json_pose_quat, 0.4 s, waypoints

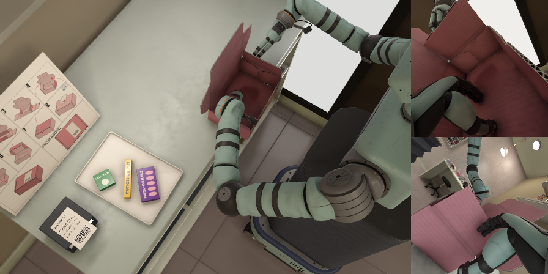R 483 -166 933, 23 46 -86, 1 88 47, 65, tips 13 0 104, 18 77 106, 3 78 105. L 456 19 835, -1 -4 -100, -42 91 -3, 45, tips 13 -11 104, 18 -68 105, 3 -68 105. Base. Camera 171 651 2162, 21 -33 -92, -81 -58 2
{"right": {"position": [0.483, -0.166, 0.933], "rotation": [0.109, 0.030, 0.964, 0.241], "gripper": 0.065, "thumb": [0.013, 0.000, 0.104], "index": [0.018, 0.077, 0.106], "middle": [0.003, 0.078, 0.105]}, "left": {"position": [0.456, 0.019, 0.835], "rotation": [0.011, 0.216, -0.976, 0.017], "gripper": 0.045, "thumb": [0.013, -0.011, 0.104], "index": [0.018, -0.068, 0.105], "middle": [0.003, -0.068, 0.105]}, "base": [0.000, 0.000, 0.000]}

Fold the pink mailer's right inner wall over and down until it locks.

{"right": {"position": [0.480, -0.135, 0.916], "rotation": [0.108, 0.006, 0.966, 0.233], "gripper": 0.066, "index": [0.018, 0.078, 0.105], "middle": [0.004, 0.079, 0.105]}, "left": {"position": [0.455, 0.020, 0.822], "rotation": [0.009, 0.215, -0.976, 0.027], "gripper": 0.046, "thumb": [0.014, -0.010, 0.106], "middle": [0.004, -0.068, 0.105]}}
